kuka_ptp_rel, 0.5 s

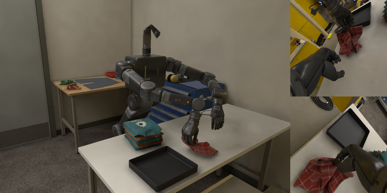R joints 75 6 -78 40 58 -93 119, 611 -118 884, -3 34 -94, 8 -94 -34, 0, tips 16 45 122, 21 59 126, 4 57 125, -13 52 122, -28 54 109. L joints 69 38 -80 82 82 -42 -12, 568 115 906, 6 -8 -100, -63 77 -10, 34, tips 15 -23 124, 21 -71 125, 4 -72 125, -12 -72 121, -27 -74 109. Torso joints 343. Base. Camera 1322 -999 1482, -77 57 -29, 60 80 2

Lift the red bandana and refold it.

R: PTP_REL {A1 0.00, A2 0.05, A3 0.00, A4 0.14, A5 -0.01, A6 -0.04, A7 0.08}
L: PTP_REL {A1 -1.37, A2 -12.75, A3 0.29, A4 -13.47, A5 3.31, A6 0.05, A7 -10.16}
L: GRIP(27.5)
L: SET_thumb({thumb_x 0.1, thumb_y -2.4, thumb_z 0.1})
L: SET_index({index_x -0.1, index_y 0.4, index_z -0.5})
L: SET_middle({middle_x 0.1, middle_y 3.0, middle_z -1.3})
L: SET_ring({ring_x 0.0, ring_y 1.1, ring_z 0.0})
L: SET_little({little_x -0.1, little_y 1.0, little_z 0.0})
